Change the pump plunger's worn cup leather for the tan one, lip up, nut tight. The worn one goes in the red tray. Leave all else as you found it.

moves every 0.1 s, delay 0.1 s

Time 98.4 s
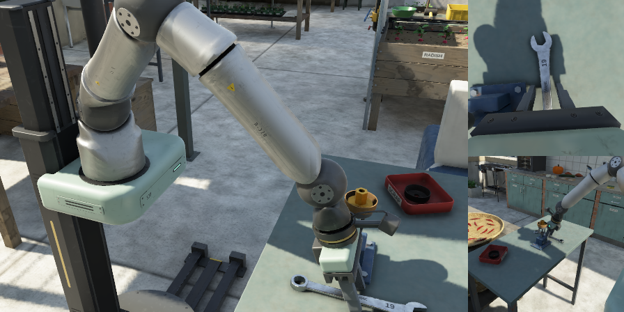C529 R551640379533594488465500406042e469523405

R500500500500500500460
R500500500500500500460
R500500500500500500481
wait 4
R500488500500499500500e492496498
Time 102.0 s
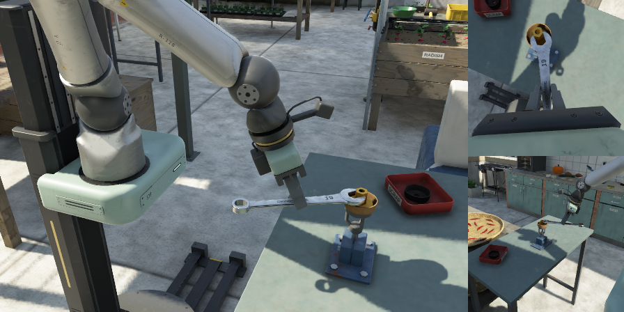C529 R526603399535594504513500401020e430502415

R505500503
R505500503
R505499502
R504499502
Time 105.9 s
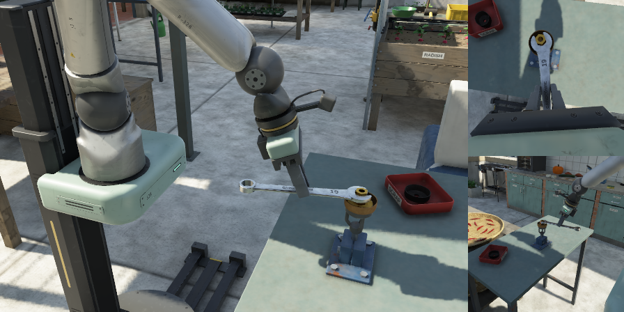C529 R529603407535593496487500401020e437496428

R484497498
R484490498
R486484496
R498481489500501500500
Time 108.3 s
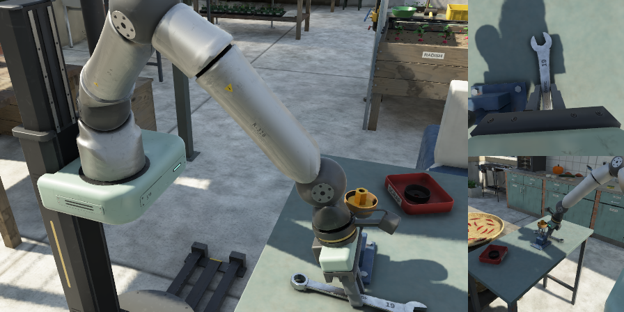C529 R551640379533594488466500406020e468523404

hold
hold
hold
hold
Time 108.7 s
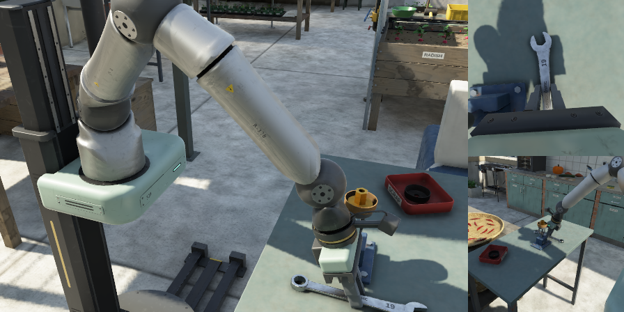C529 R551640379533594488465500406020e468523404

hold
hold
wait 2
R500492500
R498483501500501500538
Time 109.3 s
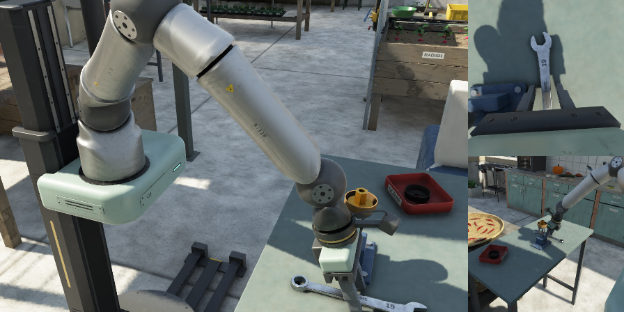C529 R551640379533594488465500406043e468523404

R493474504500504500500
R489468507500507501500
R484463511500509501500
R481461513501510501500e478471525
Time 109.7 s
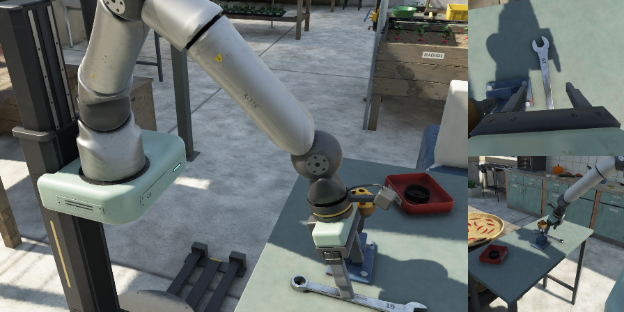C529 R547628381531594485458500409081e464515409

R479462513501510501500e477474525
R481467512500509501500e480477525
R486476510500507501500e486483520
R491485506501504501500
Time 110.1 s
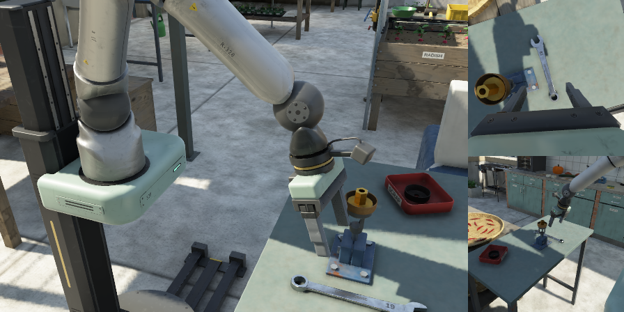C529 R539612387528594481445500416081e455504421

R496492502
hold
hold
R500501500500501500500
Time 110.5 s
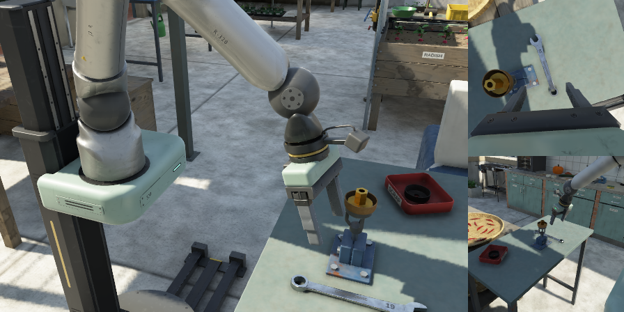C529 R537609388527594482443500418081e452501424

hold
hold
R496493503
R491484506
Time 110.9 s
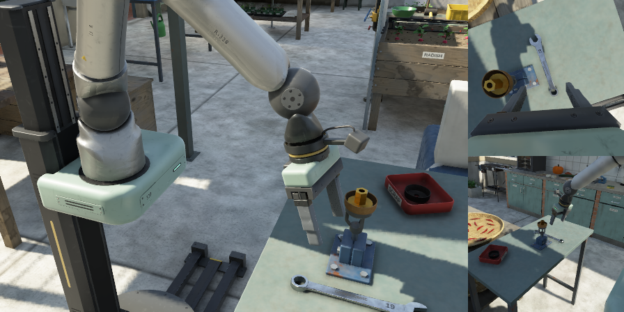C529 R537609388527594481443500418081e452501424

R486475510
R482469513
R480467514
R482469513
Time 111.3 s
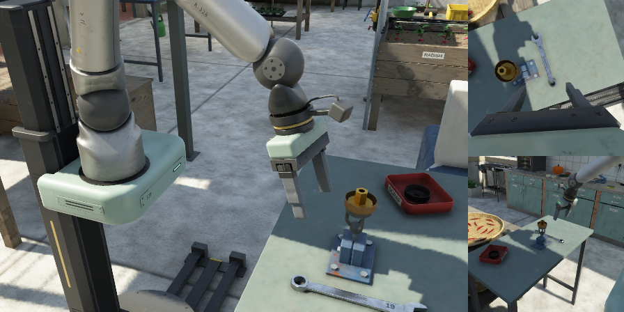C529 R530597392527594481443500418081e445495433

R487477510
R492484506
R496493502
hold
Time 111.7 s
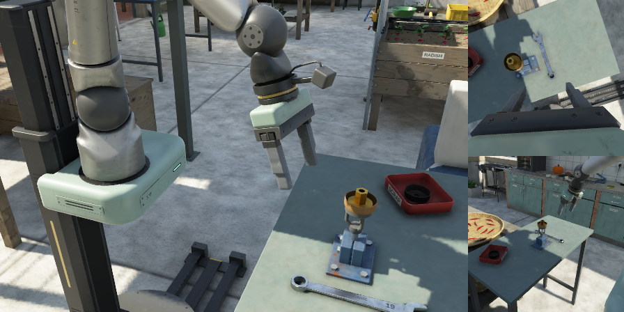C529 R525588396527594481443500418081e438491444

hold
hold
hold
hold
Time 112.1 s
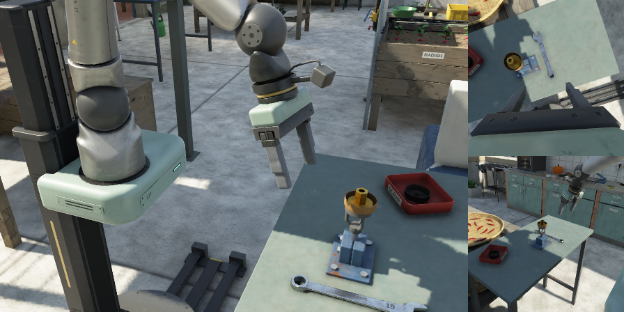C529 R525588396527594481443500418081e438490445

hold
hold
hold
hold
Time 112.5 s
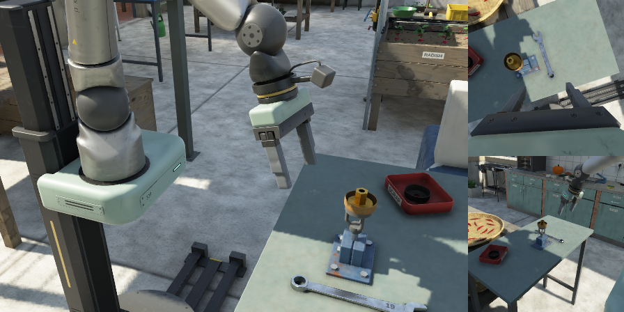C529 R525588396527594481443500418081e438491445

done
